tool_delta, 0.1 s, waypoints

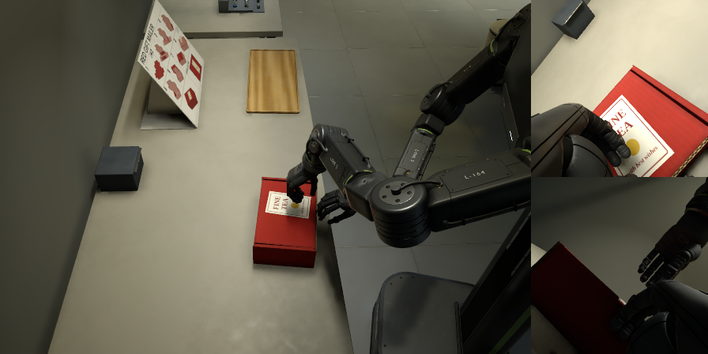R 172 949 764, -68 73 -9, -72 -68 -10, 26, tips 13 20 105, 18 59 105, 4 59 105, -10 59 102, -23 61 92. L 112 860 776, 30 95 -6, 93 -31 -19, 16, tips 12 -25 104, 17 -53 105, 3 -53 105, -11 -54 102, -23 -56 92. Base. Camera 991, 1 72 70, 100 -1 0

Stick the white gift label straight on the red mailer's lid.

R500500500500500500501t500500500i500500500m500501500r500500500l500500500 L495498511501500500501t500500500i501499500m500501500r500500499l500500500 B500500500
